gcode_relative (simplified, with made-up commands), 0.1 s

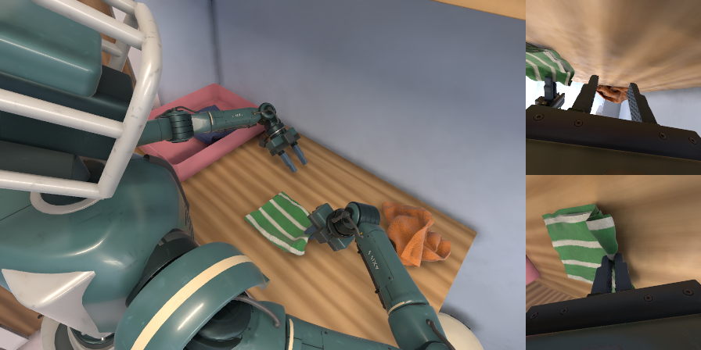R 426 -149 797, 0 50 -87, 0 -87 -50, 7. L 607 45 806, -3 -81 -58, 100 -3 0, 45. Base. Camera 19 -340 1475, 50 47 -72, 70 -72 2

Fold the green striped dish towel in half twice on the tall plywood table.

T1 G91 G1 X0.0 Y-0.1 Z-0.4 A0.0 B0.0 C0.0 S21.5
